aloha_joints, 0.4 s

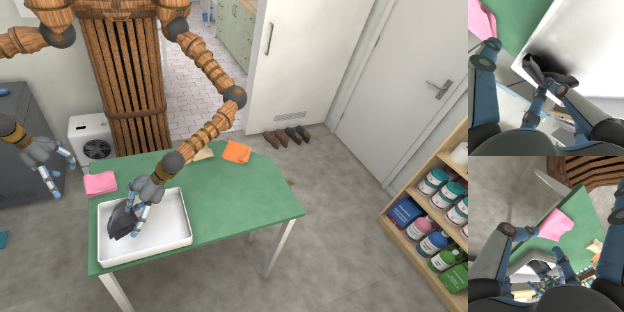R joints 87 80 -105 127 90 -70 -52, 476 -327 976, 0 38 -93, 1 93 38, 46, tips 0 -33 179, 146 0 157, 0 33 179, -146 0 157. L joints 31 69 -97 86 95 -50 -43, 712 -87 930, 0 -64 -77, 0 77 -64, 0, tips 0 9 183, 116 0 177, 0 -10 184, -115 0 177. Torso joints 406. Base. Camera 1384 13 1860, -64 30 -70, 34 94 9
[0.541, 1.206, -1.689, 1.507, 1.662, -0.871, -0.752, 0.00, 0.000, 0.009, 0.183, 0.116, 0.000, 0.177, 0.000, -0.010, 0.184, -0.115, 0.000, 0.177, 1.522, 1.394, -1.836, 2.216, 1.571, -1.221, -0.902, 0.24, 0.000, -0.033, 0.179, 0.146, 0.000, 0.157, 0.000, 0.033, 0.179, -0.146, 0.000, 0.157, 0.406, 0.000, 0.000, 0.000]

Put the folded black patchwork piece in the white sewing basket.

[0.562, 1.192, -1.706, 1.501, 1.668, -0.865, -0.785, 0.00, 0.000, -0.015, 0.169, 0.116, 0.000, 0.177, 0.000, 0.023, 0.165, -0.116, 0.000, 0.177, 1.522, 1.395, -1.834, 2.217, 1.573, -1.222, -0.902, 0.24, 0.000, -0.033, 0.179, 0.146, 0.000, 0.157, 0.000, 0.033, 0.179, -0.145, 0.000, 0.158, 0.405, 0.000, 0.000, 0.000]
